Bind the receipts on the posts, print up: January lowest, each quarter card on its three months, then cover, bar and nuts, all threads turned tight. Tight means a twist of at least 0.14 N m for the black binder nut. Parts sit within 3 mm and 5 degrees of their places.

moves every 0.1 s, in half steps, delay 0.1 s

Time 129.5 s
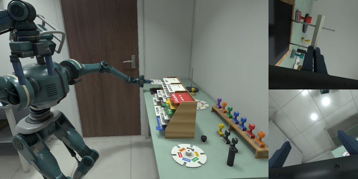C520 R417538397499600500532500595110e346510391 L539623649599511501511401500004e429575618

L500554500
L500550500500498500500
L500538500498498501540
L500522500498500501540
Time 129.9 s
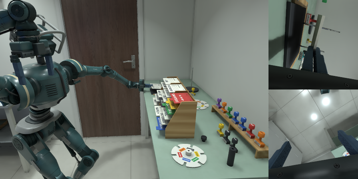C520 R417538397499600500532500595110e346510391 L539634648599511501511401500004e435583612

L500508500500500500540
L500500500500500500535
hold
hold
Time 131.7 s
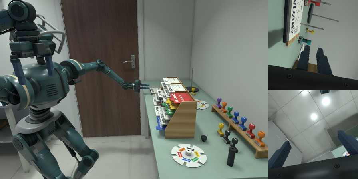C520 R417538397499600500532500595110e346510391 L530627628600509501509400500017e420572623

L514464401501502497500
L515464400500502496500
L515464400500502496500
L516466401500502496500
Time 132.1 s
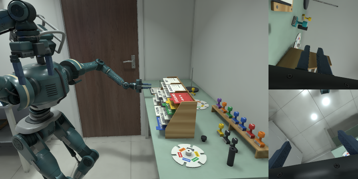C520 R417538397499600500532500595110e346510391 L533619607600506500506400501017e420571623

L515464402502502495500
L514464401
L514464401501502497500e540498482
L516464401500502496500
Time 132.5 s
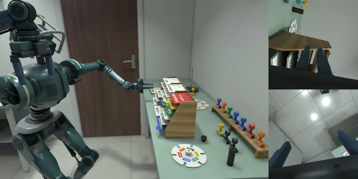C520 R417538397499600500532500595110e346510391 L536611582600503499503400500017e428572619

L516464406500502496500
L511470413501502497500
L509476435501502497500
L506484459
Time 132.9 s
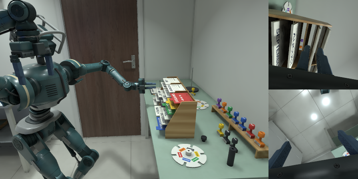C520 R417538397499600500532500595110e347510391 L538605565600501498501400500017e435572614

L504492482499500498500
hold
L500502500
hold
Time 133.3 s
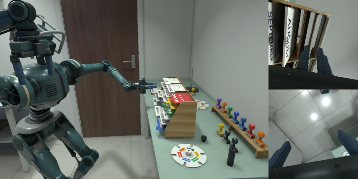C520 R417538397499600500532500595110e347510391 L539602559600500497500400500017e438572612

L502500499
L515500499
L531500500
L543500500
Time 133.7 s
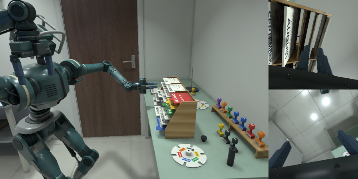C520 R417538397499600500532500595110e347510391 L541602559600500497500400500017e439572611

L547500500
L545500499
L536500499
L521500501
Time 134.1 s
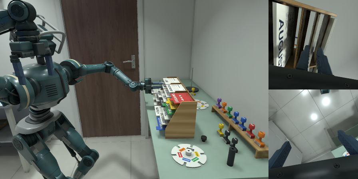C520 R417538397499600500532500595110e347510391 L551602559600500497500400500017e443573606

hold
hold
L498500501500500500483
hold
L500500500
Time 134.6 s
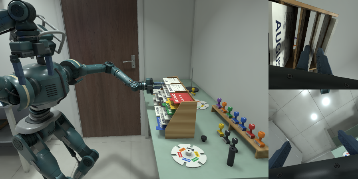C520 R417538397499600500532500595110e347510391 L552602559600500497500400500013e445574605

hold
hold
hold
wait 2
L486498498
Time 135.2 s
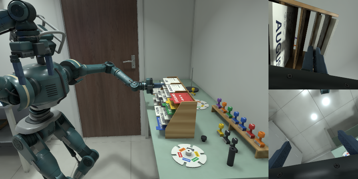C520 R417538397499600500532500595110e347510391 L552603559600500497500400500004e445574605

L468496499
L440494502
L418494502e457490538
L403496503e448486543
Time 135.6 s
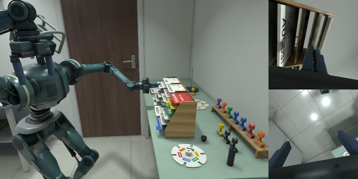C520 R417538397499600500532500595110e347510391 L543602559600500497500400500004e441573609

L399496505
L406500519500500500500
L424504540
L453508565499500503500
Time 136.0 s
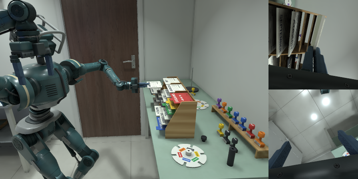C520 R417538397499600500532500595110e347510391 L523601562600500497500400500004e429571618

L482514586
L504516599502498504500
L517518602502498504500
L521518602500498504500
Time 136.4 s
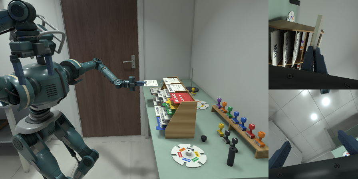C520 R417538397499600500532500595110e347510391 L520604581600503498503400500004e415569625

L521518602500498504500
L521518602500498504500
L521518602500498504500
L522518603500498504500
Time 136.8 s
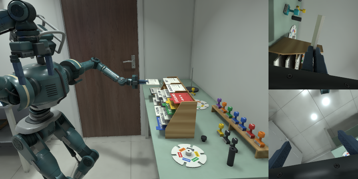C520 R417538397499600500532500595110e346510391 L525608603600506499506400500004e410567627

L521518602500498504500
L521518602
L521518602499498503500
L520518600498498505500
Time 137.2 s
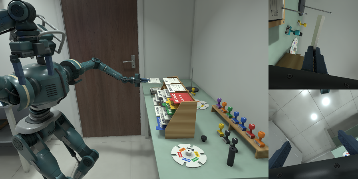C520 R417538397499600500532500595110e346510391 L531612625600509500508400499004e411568626

L521518597
L521518588499498503500
L522518572499498503500
L523516544
